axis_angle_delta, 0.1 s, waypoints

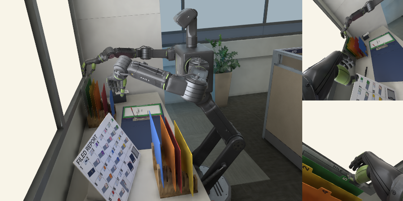R 707 -269 355, 44 3 -90, 89 7 44, 13, tips 15 33 124, 21 60 126, 4 61 126, -13 61 121, -27 63 109. L 441 274 392, 9 -23 -97, -34 91 -25, 29, tips 15 -25 124, 21 -69 125, 4 -69 125, -12 -70 122, -27 -72 109. Base. Camera 346 1351 775, -4 -92 -38, -99 8 -7

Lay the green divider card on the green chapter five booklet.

right position: 0.0 0.0 -2.5; rotation: 0.50 -0.10 -0.86 0.8; thumb: 0.0 0.0 0.0; index: 0.0 0.0 0.0; middle: 0.0 0.0 0.0; ring: 0.0 0.0 0.0; little: 0.0 0.0 0.0
left position: 0.0 0.0 0.0; gripper: 2.9; thumb: 0.0 0.1 0.0; index: 0.0 0.1 0.0; middle: 0.0 0.0 0.0; ring: 0.0 -0.1 0.0; little: 0.0 0.0 0.0
base: 0.0 0.0 0.0
